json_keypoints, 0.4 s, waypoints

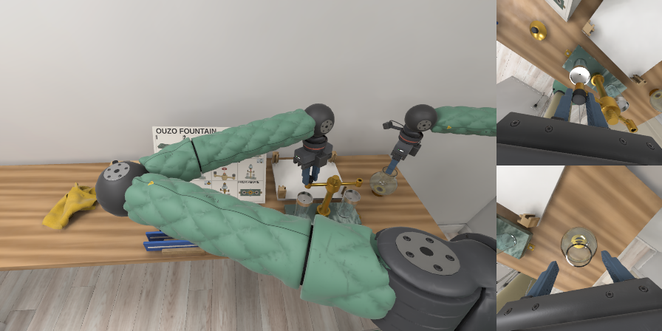R 645 -31 160, 0 0 -100, 80 -60 0, 80. L 482 313 223, -11 -8 -99, 56 -83 1, 26. Base. Camera -90 486 816, 72 3 -69, 7 -100 2
{"right": {"points": [645.3, -30.4, 280.0, 604.9, -0.4, 160.1, 685.0, -60.8, 160.0]}, "left": {"points": [495.1, 323.2, 342.0, 494.5, 294.2, 223.3, 468.8, 332.5, 223.0]}, "base": [0.0, 0.0, 0.000]}

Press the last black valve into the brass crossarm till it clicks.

{"right": {"points": [643.9, -30.6, 280.5, 603.5, -1.1, 160.5, 684.2, -60.8, 160.6]}, "left": {"points": [492.8, 322.9, 347.2, 495.9, 289.4, 228.6, 464.4, 336.1, 228.0]}, "base": [0.2, -0.5, 0.000]}
